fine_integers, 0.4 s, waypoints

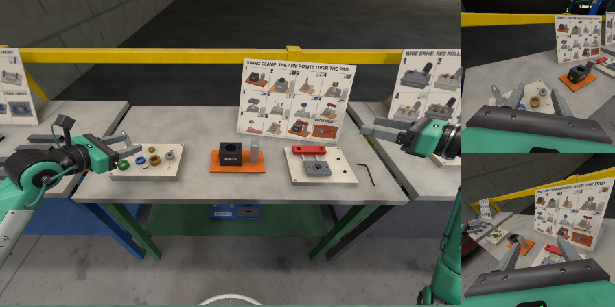R 520 -358 1074, 73 62 -29, 61 -78 -15, 78. L 545 293 991, 79 -49 -37, -56 -82 -12, 57. Base. Head 0 46. Camera 134 0 1374, 69 0 -72, 0 -100 0
51982,-35826,107352,-21076,-5916,-14721,7800,54497,29308,99084,22842,-8159,15992,5669,0,0,0,0,8017

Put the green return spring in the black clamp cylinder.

53893,-34258,99916,-20138,-10884,-11535,7800,55300,37950,90641,25997,-5168,13291,5669,-7,11,-1,-6,8017
